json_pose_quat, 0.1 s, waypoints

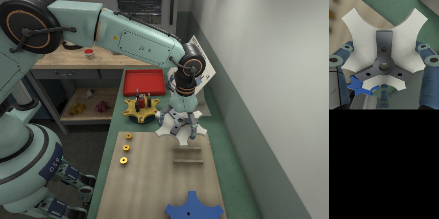R 609 66 164, -1 0 -100, 100 6 -1, 127, tips 0 -72 148, 62 36 148, -62 36 148. Base. Camera 539 -347 631, 2 72 -70, 100 0 3
{"arm": {"position": [0.609, 0.066, 0.164], "rotation": [0.001, -0.684, -0.730, 0.004], "gripper": 0.127, "thumb": [0.000, -0.072, 0.148], "index": [0.062, 0.036, 0.148], "middle": [-0.062, 0.036, 0.148]}, "base": [0.000, 0.000, 0.000]}

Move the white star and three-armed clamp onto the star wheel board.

{"arm": {"position": [0.635, 0.036, 0.135], "rotation": [-0.003, -0.684, -0.729, 0.003], "gripper": 0.112, "thumb": [0.000, -0.027, 0.147], "index": [0.003, 0.002, 0.138], "middle": [-0.003, 0.002, 0.138]}}
